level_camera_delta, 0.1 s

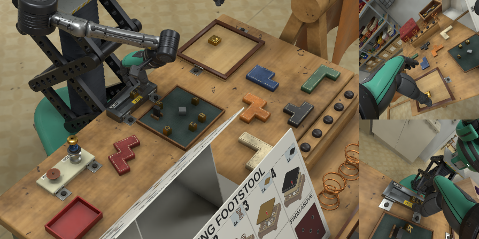R -102 1113 1204, -1 100 3, -77 -2 64, 15, tips 15 26 124, 15 68 125, 7 44 68, -10 42 58, -22 40 53. L 77 935 1390, 0 100 0, -83 0 56, 96, tips 15 12 123, 21 -106 124, 4 -106 125, -13 -107 122, -28 -104 102. Camera 1175, 1 72 70, 100 -2 0

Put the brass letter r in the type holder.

R513488495500538500501t500499500i500500500m499500506r500497505l501498504 L500500500
